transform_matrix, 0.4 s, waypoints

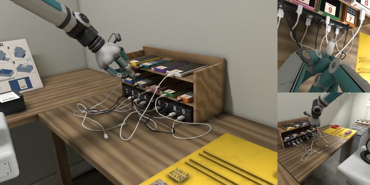R 591 52 180, 59 -24 -77, -45 -89 -7, 6, tips 0 -6 144, -21 7 91, 7 10 148, 15 3 115, 9 -8 116. Base. Camera 165 -793 459, 45 83 -34, 86 -50 -7
matrix: 0.667 -0.450 0.594 0.591 -0.384 -0.891 -0.243 0.052 0.638 -0.067 -0.767 0.180; gripper: 0.006; thumb: 0.000 -0.006 0.144; index: -0.021 0.007 0.091; middle: 0.007 0.010 0.148; ring: 0.015 0.003 0.115; little: 0.009 -0.008 0.116
base: 0.000 0.000 0.000

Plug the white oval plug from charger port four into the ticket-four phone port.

matrix: 0.711 -0.301 0.635 0.633 -0.270 -0.951 -0.149 0.058 0.649 -0.065 -0.758 0.191; gripper: 0.000; thumb: 0.000 -0.003 0.142; index: -0.020 0.006 0.093; middle: 0.005 0.006 0.145; ring: 0.014 -0.002 0.111; little: 0.011 -0.004 0.113
